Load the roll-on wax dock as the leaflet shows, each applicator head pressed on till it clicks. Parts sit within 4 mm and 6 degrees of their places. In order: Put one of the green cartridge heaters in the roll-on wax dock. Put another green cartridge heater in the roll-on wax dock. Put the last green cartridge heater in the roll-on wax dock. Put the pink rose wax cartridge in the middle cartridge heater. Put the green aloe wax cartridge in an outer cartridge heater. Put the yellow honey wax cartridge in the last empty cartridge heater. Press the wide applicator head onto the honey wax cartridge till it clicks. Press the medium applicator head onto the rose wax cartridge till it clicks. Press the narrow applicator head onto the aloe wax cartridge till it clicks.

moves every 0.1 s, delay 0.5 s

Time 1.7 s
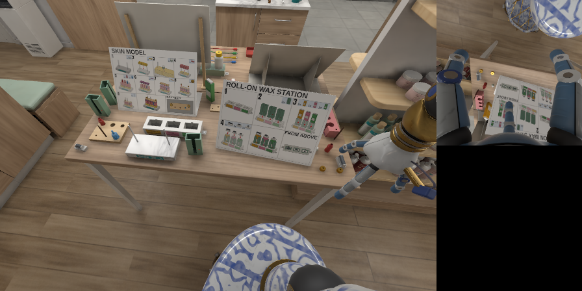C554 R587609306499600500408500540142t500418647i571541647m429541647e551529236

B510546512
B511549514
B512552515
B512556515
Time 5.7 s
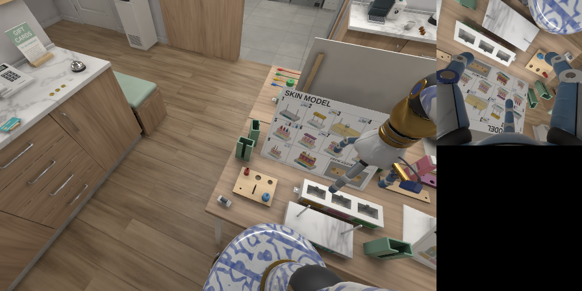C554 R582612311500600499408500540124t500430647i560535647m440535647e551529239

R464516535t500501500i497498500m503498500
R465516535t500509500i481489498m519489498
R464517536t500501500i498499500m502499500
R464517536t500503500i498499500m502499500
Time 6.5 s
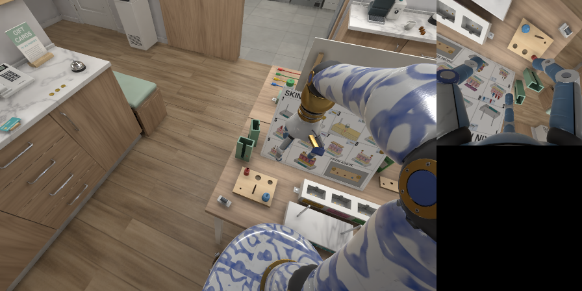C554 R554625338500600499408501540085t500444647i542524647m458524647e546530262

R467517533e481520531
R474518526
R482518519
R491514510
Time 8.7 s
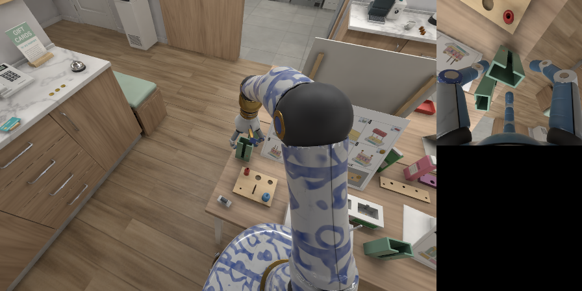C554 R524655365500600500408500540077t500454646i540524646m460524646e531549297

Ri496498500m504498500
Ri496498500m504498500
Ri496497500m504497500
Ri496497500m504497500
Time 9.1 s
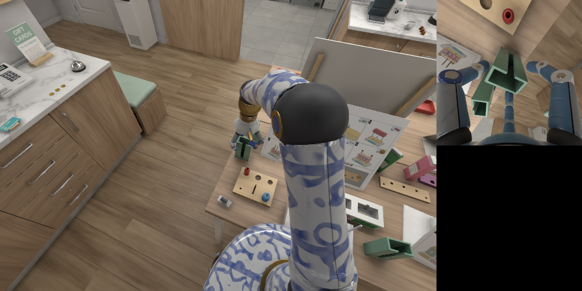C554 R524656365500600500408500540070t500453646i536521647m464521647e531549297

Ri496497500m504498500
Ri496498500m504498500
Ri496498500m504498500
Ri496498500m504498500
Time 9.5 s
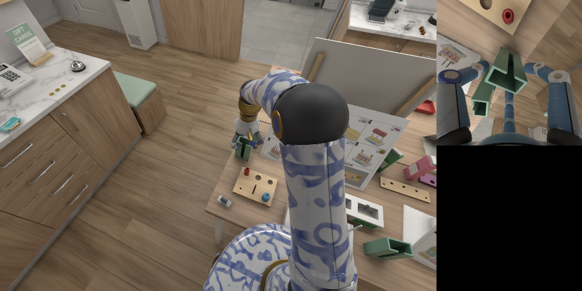C554 R524656365500600500408500540064t500453646i531518647m469518647e531549297

Ri496498500m504498500
Ri496498500m501500500
Rt500505500i494497498m506497498
Rt500513499i486492494m515492494
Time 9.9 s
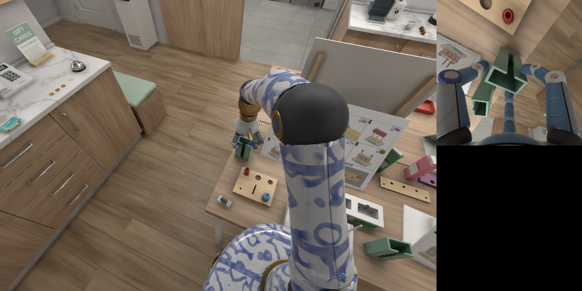C554 R524656365500600500408500540056t500453646i527515647m473515647e531549297

Rt500519496i478488488m523487488
Rt500519496i476487487m525486487
Ri476488487m524487487
hold
R500498500
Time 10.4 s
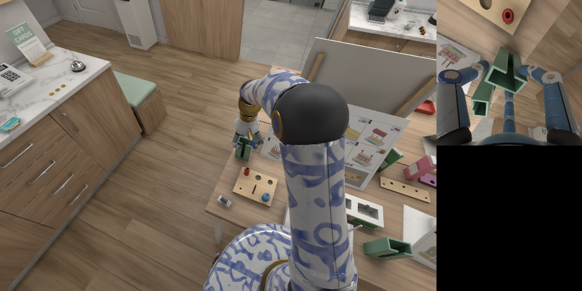C554 R524656365500600500408500540051t500455646i524513647m475514647e531549297

R500494500
R500487499
R504476498
R509467495
R518462488
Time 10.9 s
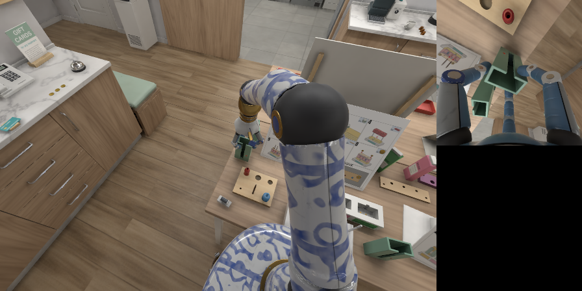C554 R524656365500600500408500540047t500458646i523512646m477513646e531549297

R527461482
R537472476
R544487472499501500500
R547496470i476489488m524488488
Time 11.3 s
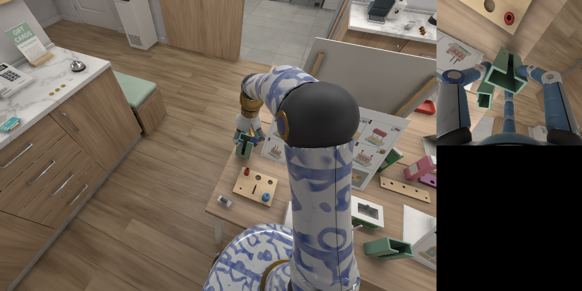C554 R525649365500600500408500540047t500458646i523512646m477513646e532547295

R548498468
R548499468
R549500469
R548500469
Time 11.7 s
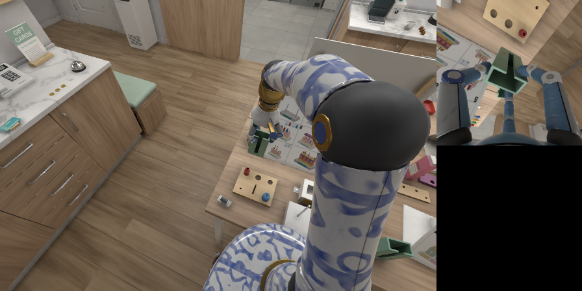C554 R540635355500600501408499540047t500458646i523512646m477513646e540537281

R548499469
R548499468500501499500
R549499468
R549499468
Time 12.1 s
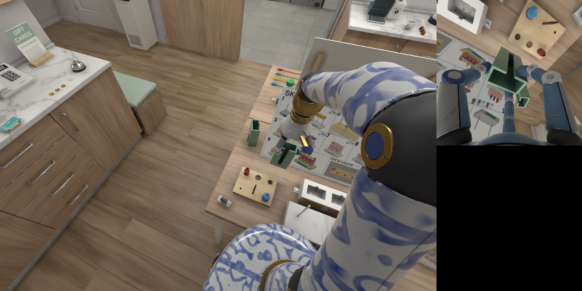C554 R559635343500600501408499540047t500458646i523512646m477513646e546534274

R548499469499500499500
R547500470i476490488m524489488
R545501471
R537507476e507502508
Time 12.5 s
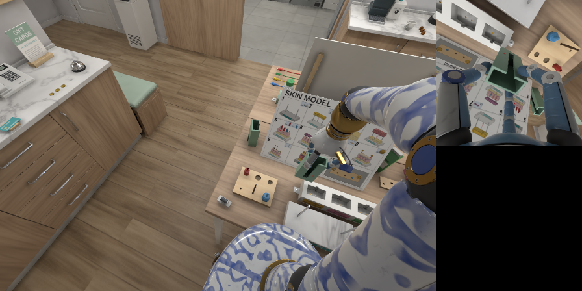C554 R582635329500600502409499541047t500458646i523512646m477513646e552531264

R525513484
R511513493
R504511497
R501506500
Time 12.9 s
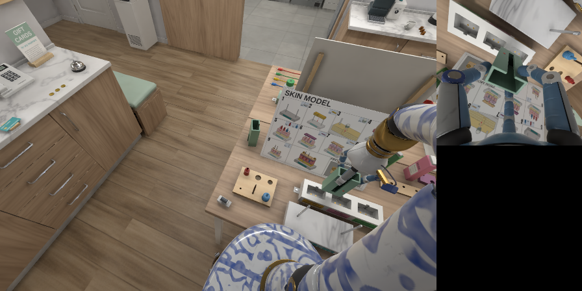C554 R600635317500600501409499541047t500458646i523512646m477513646e555531263

R500503501
hold
hold
hold
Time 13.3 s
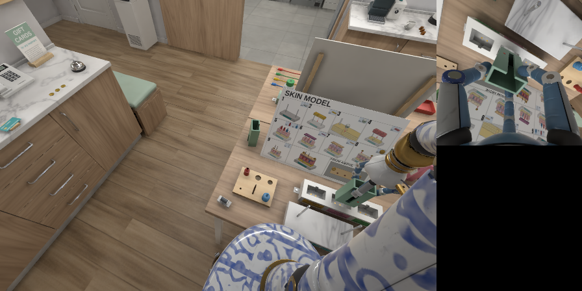C554 R609640311500600501409500541047t500458646i523512646m477513646e558532266

R499503501500501499500
R499507502499501499500
R499507502
R500506501t500517495i476491488m525489488
R500505499
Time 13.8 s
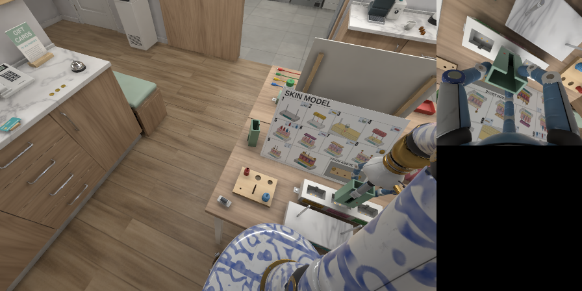C554 R609642312501600501409500541047t500458646i523512646m477513646e558532268

R500503500
R500502500
R500502500
R500503500
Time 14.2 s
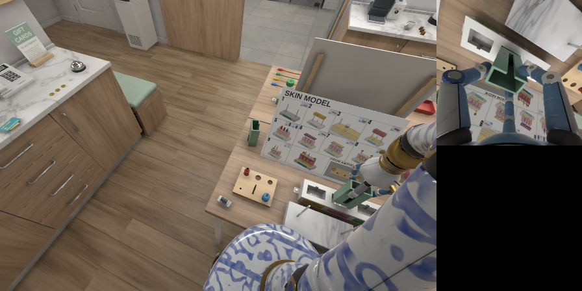C554 R609644312501600500409501542047t500458646i523512646m477513646e558533269

R500504500
hold
hold
hold
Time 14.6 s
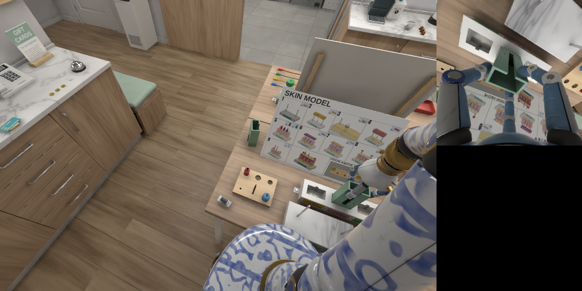C554 R609646312501600500409501542047t500459646i522513646m477514646e559534271

R500502500
R500505500
R500509500
R500511500
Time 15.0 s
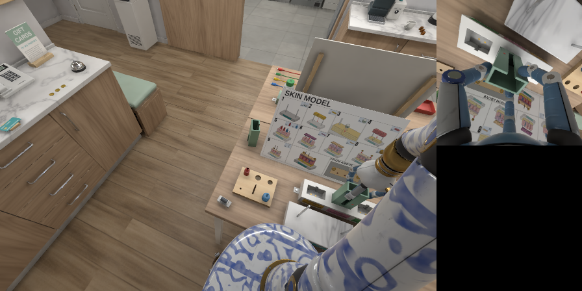C554 R609648312501600500409501542047t500459646i522513646m477514646e559534271

R500510500i475490488m526489487
R499506499
R499503499
R500501500
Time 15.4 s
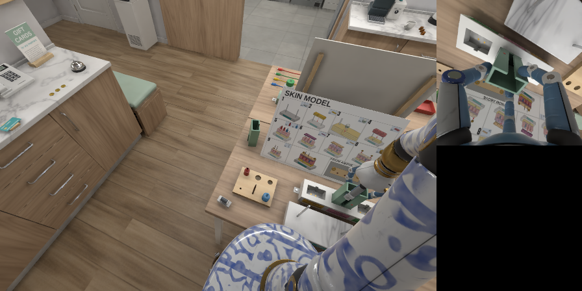C554 R609649312501600500409501542047t500459646i522513646m477514646e560534272

hold
hold
R500502500t500512497i481492491m520492491
Rt500504499i493498498m507497498
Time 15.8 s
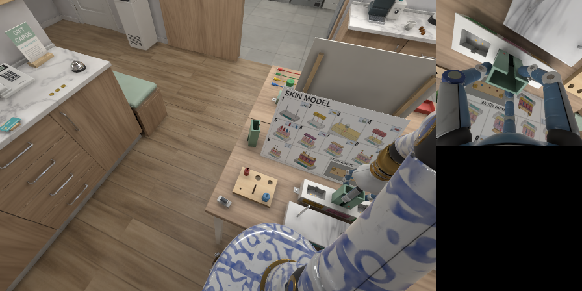C554 R609653312501600500409501542047t500459646i523513646m477514646e561535275

Rt500499500i500501500m499500500
Rt500499500i501501500m499501500
Rt500499500i501501500m499501500
Rt500498500i501501500m499502500
Rt500495500i506504500m494504500
Rt500488501i518511500m484510500
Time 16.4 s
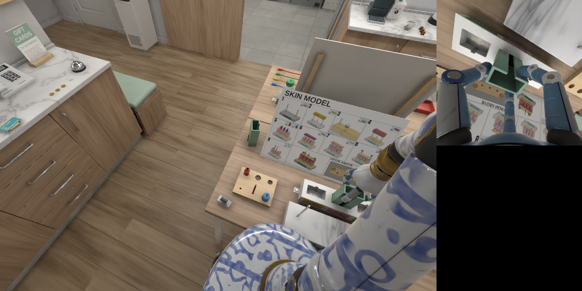C554 R609653312501600500409501542049t500458646i523513646m476514646e561535275

Rt500485501i520512500m481511500
Rt500486501i518510500m483509500
Rt500493500
Rt500499500
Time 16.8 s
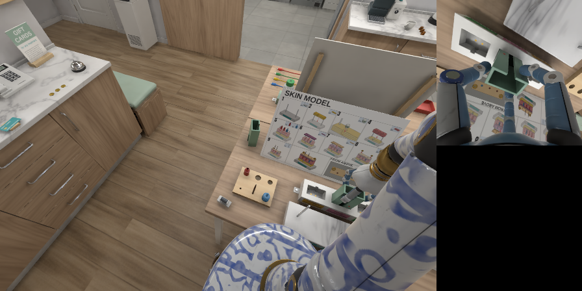C554 R609654312501600500409501542053t500456646i525515646m474516647e561535275

R500499500t500503500
R500494500t500504500
R500489500t500504500
R500481498
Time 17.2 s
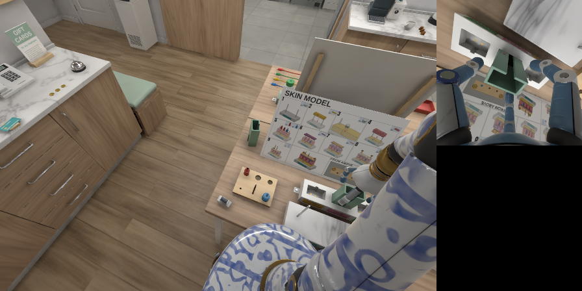C554 R609654312501600500409501542091t500441647i544526647m457526647e561535275

R502474495500499500500
R506471485500498500500
R511471474500497500500
R515476465499496501500
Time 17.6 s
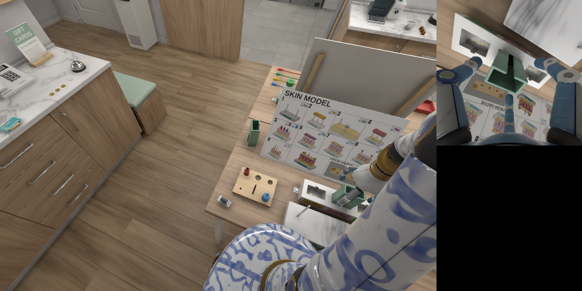C554 R609653312501600500409501542098t500441647i549528647m452528647e561535274

R517484460499496501500
R519495457499496501500
R519503456499495500500
R519509457499495500500
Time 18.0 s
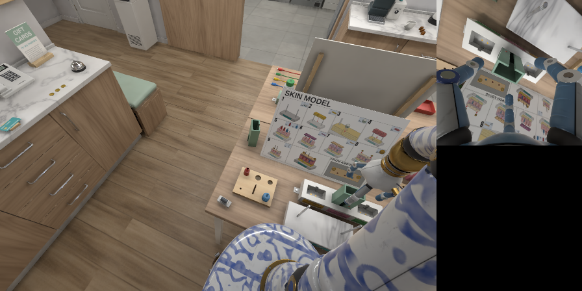C554 R611641308502600501408501540096t500443647i549528647m452528647e558531263

R517513460499496500500
R514516467499497500500
R510516477499498500500
R506513487
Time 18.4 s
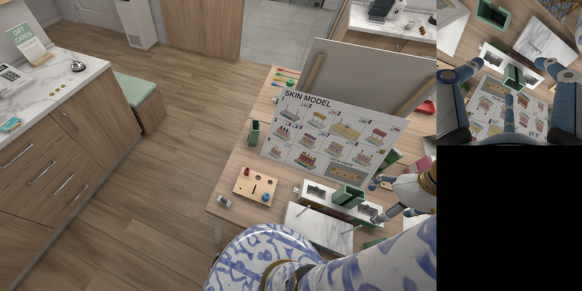C554 R619636290501600501406500534096t500443647i549528647m452528647e558530256

R502510495
R500506499
hold
hold
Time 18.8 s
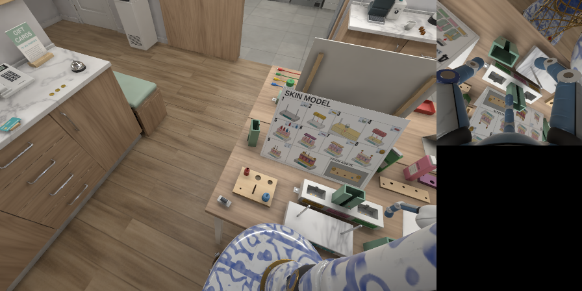C554 R625641276500600501404500529096t500443647i549528647m452528647e561530257

hold
R500500500500499500500
hold
hold
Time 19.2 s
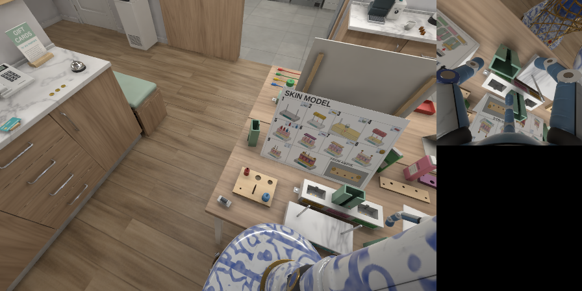C554 R626645273500600500404500528096t500443647i549528647m452528647e564531259

R501503501t500502500i497499500m502499500
R501506501t500504500i495498500m504497500
R501512501
R501516501500499500500t500503500i496497500m504497500
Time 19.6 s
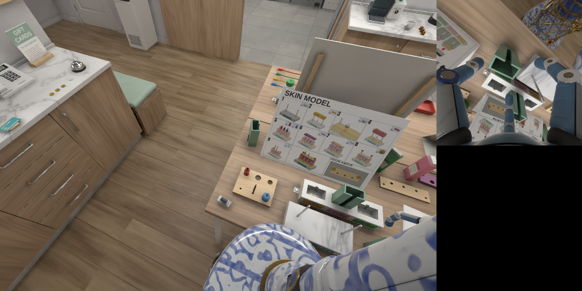C554 R626645273500600500404500527096t500443647i549528647m452528647e564531259

R501518501t500502500i496497500m504498500
R501518501t500503500i496497500m504498500
R500514501t500504500i496497500m504498500e507505511
R500509500t500505500i496498500m504498500
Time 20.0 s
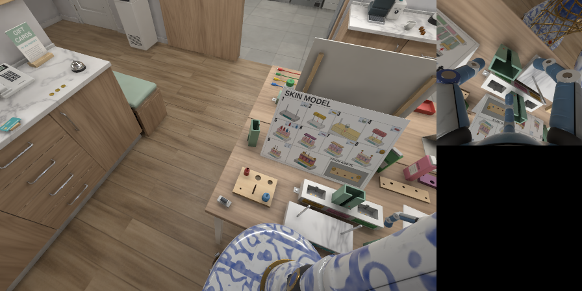C554 R627647273500600500404500527090t500446647i546527647m454526647e565532260

Rt500505500i496498500m504498500
Rt500505500i496498500m504498500
Rt500500499i496498500m504497500
Rt500499500i496498500m504497500
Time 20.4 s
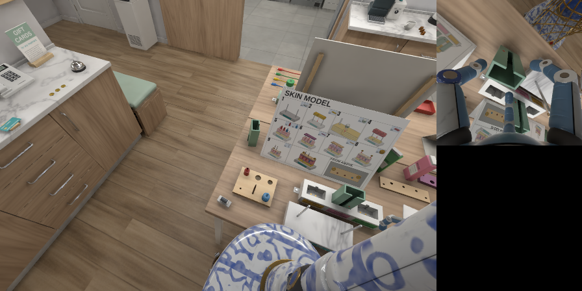C554 R627656274500600500404500526080t500450647i541523647m459523647e570535266

Ri496498500m505497500
Ri496497500m505498500
Ri496497500m505498500
Ri496497500m505497500
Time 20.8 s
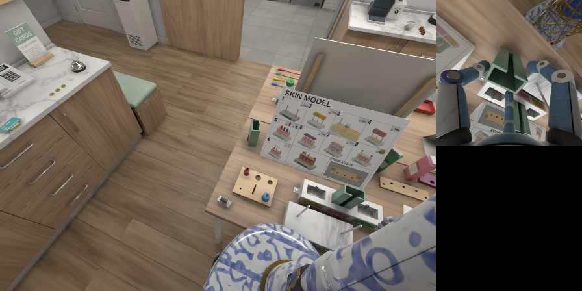C554 R627656274500600500404500526070t500455647i536521647m464521647e571535266

Ri495498500m505497500
Ri495498500m505497500
Ri496498500m505497500
Ri496497500m505497500
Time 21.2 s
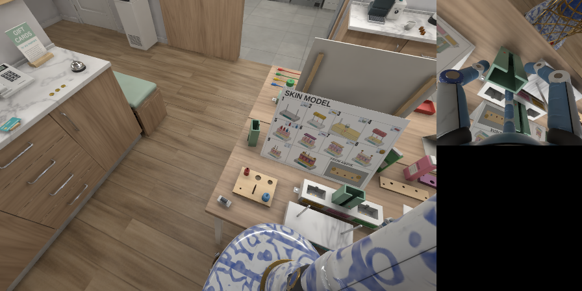C554 R627656274500600500404500526064t500453647i532518647m469518647e571535266

Ri496497500m505497500
Rt500501500i499500500m501499500
Rt500506499i493497497m507496497
Rt500514497i484492493m515492492
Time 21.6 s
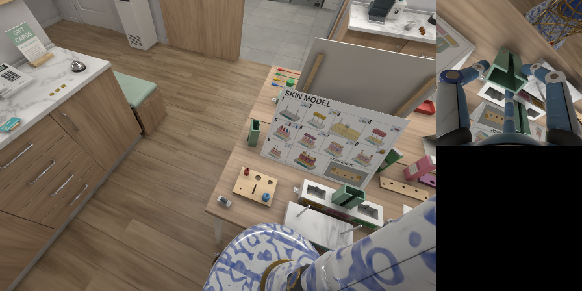C554 R627656274500600500404500526055t500453647i527516647m475515647e571535266

Rt500520495i476487488m524487487
Rt500520496i476487488m524487487
Rt500519496
hold
R500499500i476487488
R500495500
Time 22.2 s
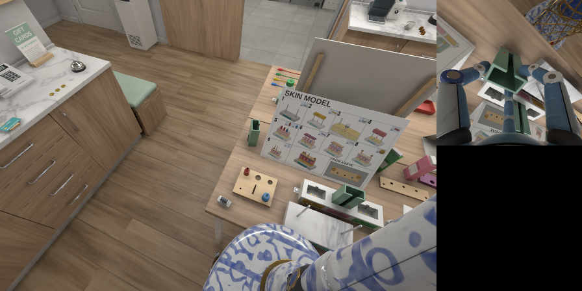C554 R627656274500600500404500526049t500456646i525514646m478512646e571535266

R500490500
R500482503
R501474507500501500500
R501468516500502500500
R502465526500504500500
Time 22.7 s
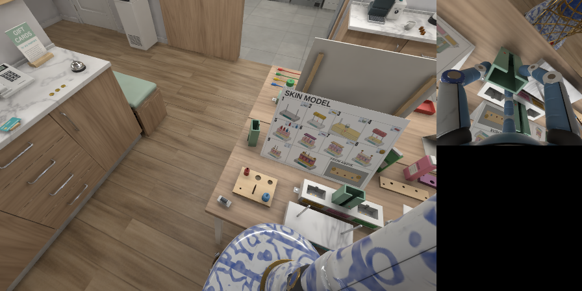C554 R627656274500600500404500526047t500457646i524514646m478512646e570535266

R503471535499505500500m524489488
R504480541499505499500
R504490544499505499500
R503499544500505500500
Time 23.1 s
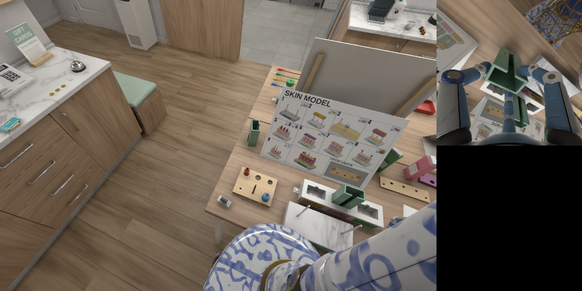C554 R627649275500600500404500527047t500457646i524514646m478512646e567533263

R503508534500504500500
R502514521500503499500
R501513509
R500509502501500500500
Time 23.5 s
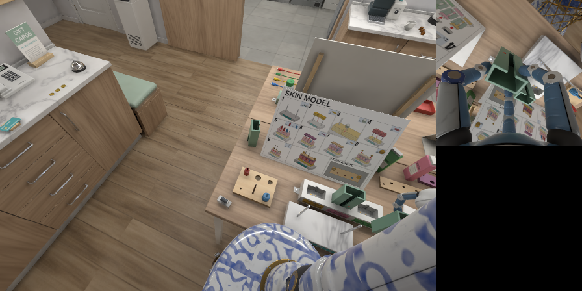C554 R628637289501600499406502533047t500458646i524514646m478512646e563532263

R500505500
R500502500
hold
R500500499
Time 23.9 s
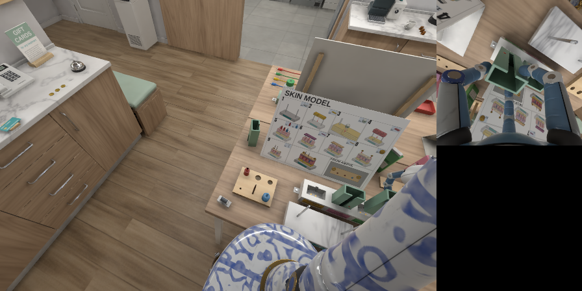C554 R629640303501600497408502539047t500458646i524514646m478512646e565536273

Ri476488488m525490488
hold
hold
R500502500
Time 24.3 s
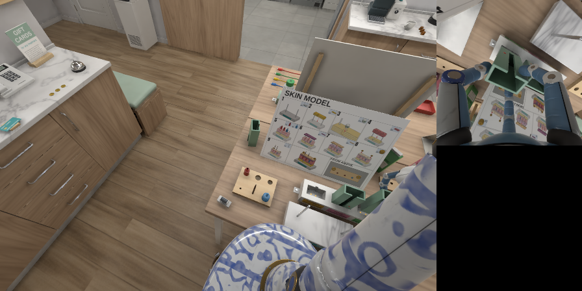C554 R629643304501600498408502539047t500458646i524514646m478512646e567536274

R500505500501500499500
R500506499
R500504499
R500503500
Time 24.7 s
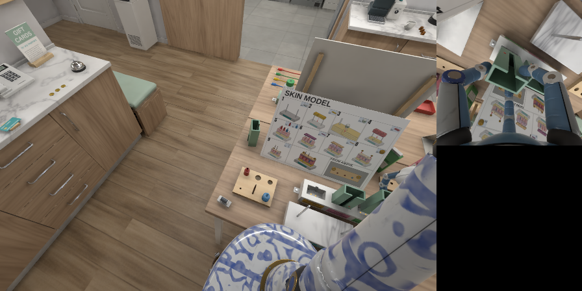C554 R629643304501600498408502539047t500458646i524514646m478512646e567536274

R500503500
R500503500
R500503500e499502505
R500503500
